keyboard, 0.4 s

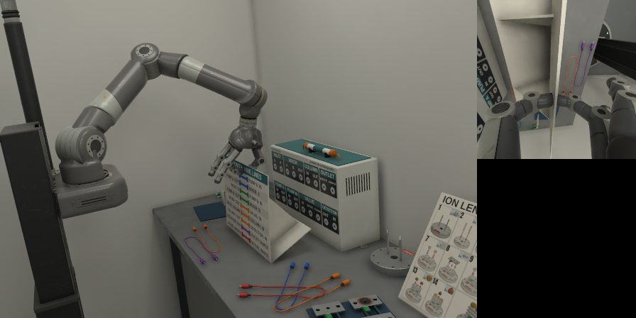R -35 428 1481, -22 97 11, -90 -16 -40, 0, tips 0 -16 157, 30 100 174, 0 4 159, -30 100 174. Base. Camera 689, -3 25 97, 99 11 0

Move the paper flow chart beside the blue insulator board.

> a35 r30 w10 i1 q4 l2 index 0 -3 1 ring 0 -3 1
